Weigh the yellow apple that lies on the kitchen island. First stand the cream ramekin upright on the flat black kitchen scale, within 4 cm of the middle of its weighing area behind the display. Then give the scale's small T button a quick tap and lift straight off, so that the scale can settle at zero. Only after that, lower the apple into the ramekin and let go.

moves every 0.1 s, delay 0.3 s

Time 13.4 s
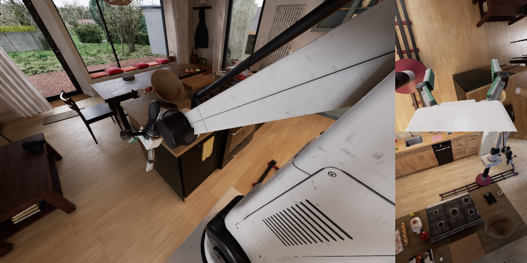C541 R438612341446584498439462569126e536494260 E455540

hold
E510501
E536502
E570504
E599505
E611506
E603505
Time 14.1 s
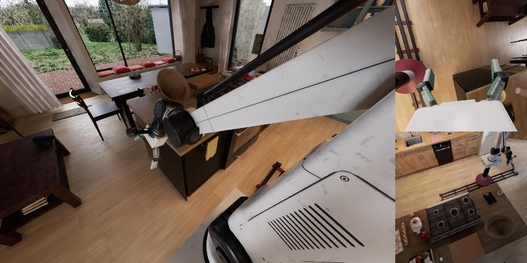C541 R447612345446584502444462574126e539493257 E459540

E575504
hold
hold
hold
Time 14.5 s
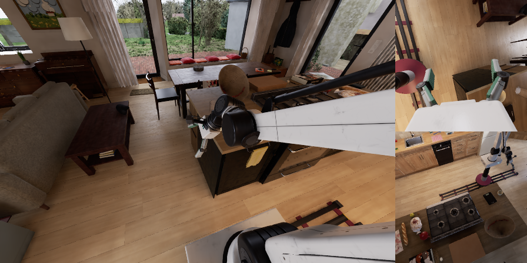C542 R501612357452584525480462590126e547493238 E484542

hold
hold
hold
R501501501500501500492
R505503506500504501500
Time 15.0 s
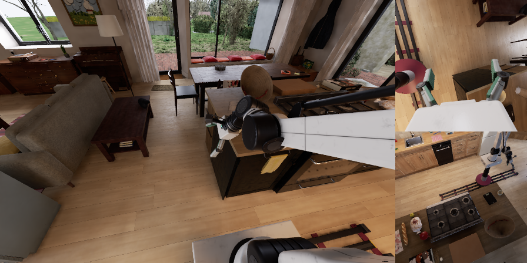C543 R514612356455584529489462592126e548493234 E490542

R511507513500507503500
R520512523499513505500
R527517531499517507500
R532521537499521508500
R534522539499522509500
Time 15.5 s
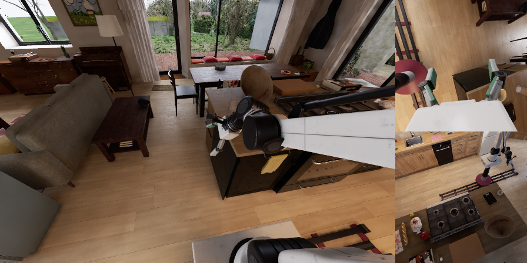C543 R515612357455584531493462592118e548493235 E490542

R535523540499523509500
R536523541499523509500
R536523541498524508500
R536523541498524508500
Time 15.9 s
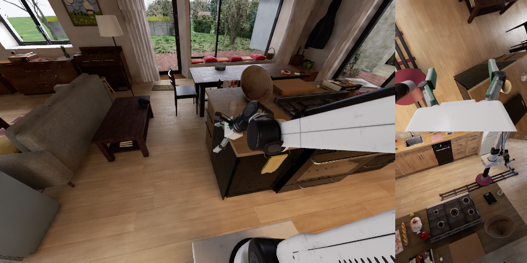C543 R524618367455580539514463592118e547492249 E490542

R536523541498524508500
R536523541499524508500
R536523541499524509500
R536523541499524509500
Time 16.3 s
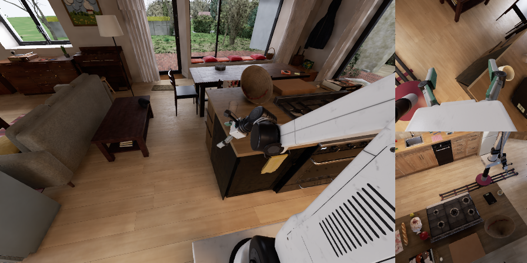C543 R534625380458577548539468586118e550493266 E490542

R536523541499523509500
R537523541499523508500
R537523541499524508500
R536523540498524508500
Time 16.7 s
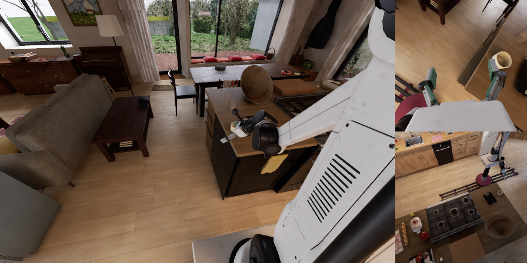C543 R545632393464574557562474574118e554497282 E490542

R536523540498524509500
R536523540499524509500
R537523540499524509500
R536523540499523509500
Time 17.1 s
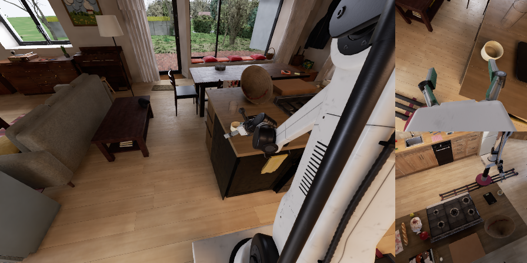C543 R556639405472571564581482556118e558502296 E490542

R536522539499523508500
R533521536499521508500
R528517530499518506500
R521513523499514504500
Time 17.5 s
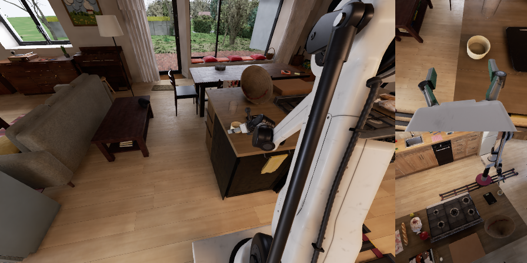C543 R568646418481570569593491534118e562509307 E490542

R513508514
hold
hold
hold
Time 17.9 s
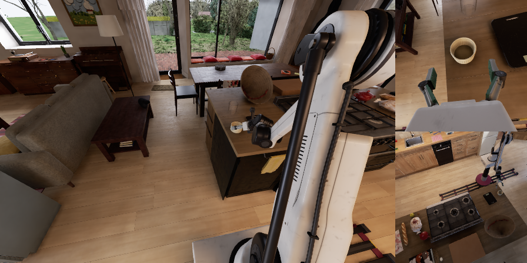C543 R577652428490570571599499515118e565516316 E490542

hold
R500500500500500501500
hold
hold
R500500500500500500500
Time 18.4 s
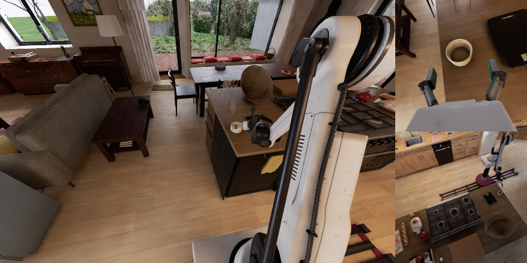C543 R578653429492570571599499511118e565517317 E490542

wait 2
R497505511500500500496
R495511522
R493519534
R493526540
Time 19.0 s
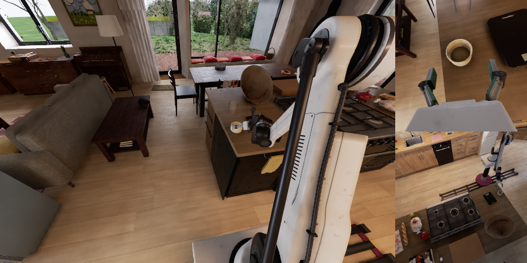C543 R578653429492570571599500511118e565517317 E490542

R493531539
R494535536
R496533530
R497528523
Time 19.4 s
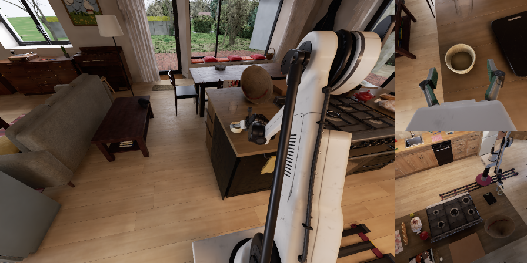C543 R576659439492570571599500511114e565522323 E490542

R498519515
hold
hold
R500501501500500500462
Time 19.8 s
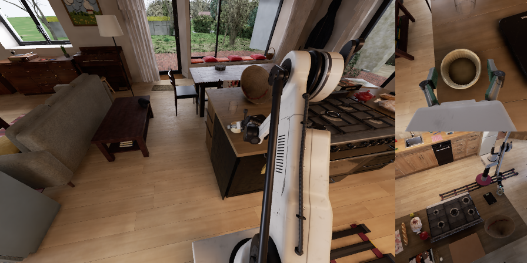C543 R575668448492570571599500511114e565532333 E490542

hold
R500500500
hold
hold
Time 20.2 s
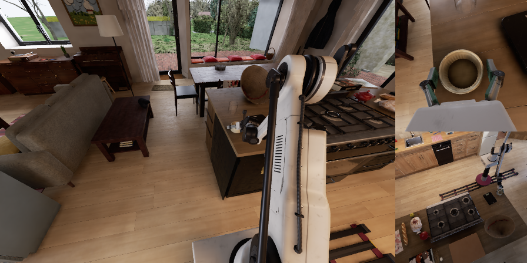C543 R575670449492570571599500511108e565534335 E490542

hold
hold
hold
R501488500
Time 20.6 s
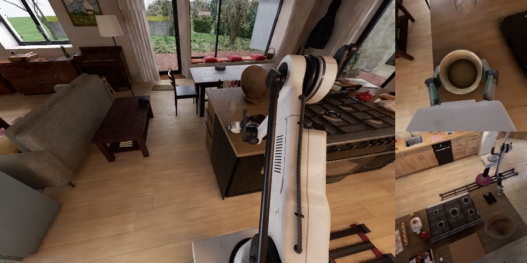C543 R575670450492570571599500511089e565534335 E490542

R504475501
R514460505500501500500
R527453510500503500500
R544462516501505500500
R558475521501507500500
R567488525501509500500
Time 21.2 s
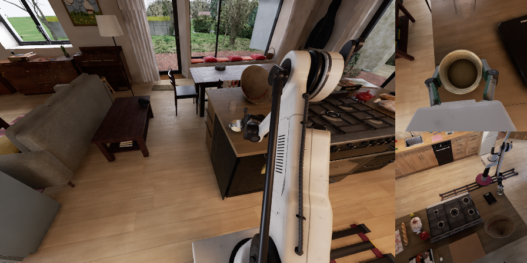C543 R576664450492570571599500511089e565531332 E490542

R571495527501510500500
R572498527500510500500
R573500527500510499500
R571504526500509499500
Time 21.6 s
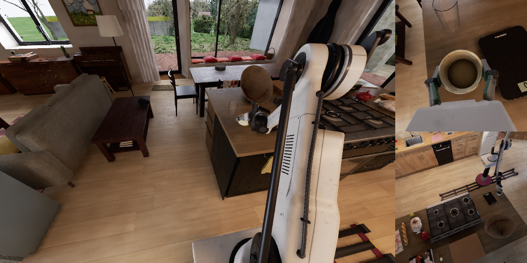C543 R591655456496570571600500505089e570528329 E490542

R565508525501507499500
R553513519
R539514514501503500500
R523511508
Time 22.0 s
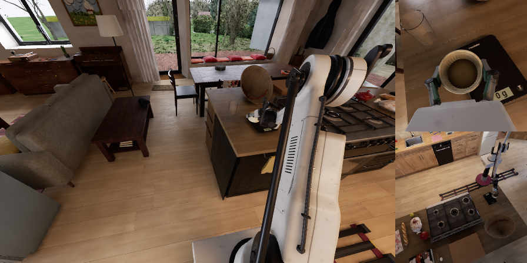C543 R613655464503570571600500495089e578535332 E490542

R511506504500501500500
hold
hold
hold
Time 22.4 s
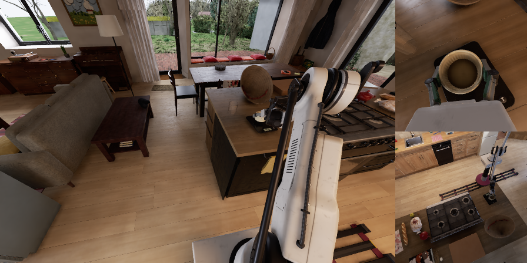C543 R627659469506570571600500491089e584542335 E490542

hold
R500507500
R500514500
R500518500
R500517500
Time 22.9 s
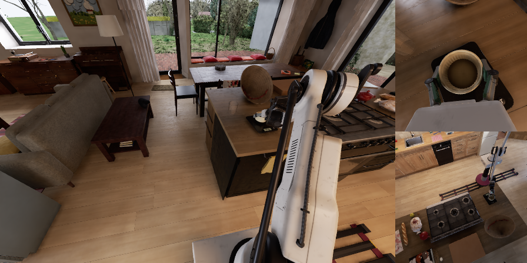C543 R628660470506570571600500491089e585543336 E490542

R500511499
R500506500500500500520
hold
hold
